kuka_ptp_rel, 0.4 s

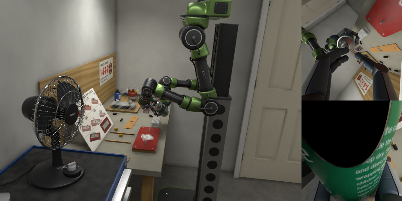R joints -22 -35 131 34 -96 37, 263 -62 113, 43 31 -85, 87 -41 29, 2, tips 0 -8 140, 12 12 140, -12 11 141. L joints 3 -25 136 33 -89 -132, 294 57 223, -22 -83 -51, 78 17 -61, 14, tips 0 16 145, 12 -15 146, -12 -15 147. Torso joints 750. Base. Camera 139 1495 700, 10 -95 -30, -99 -12 4

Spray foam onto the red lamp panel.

R: GRIP(0.0)
L: GRIP(14.0)
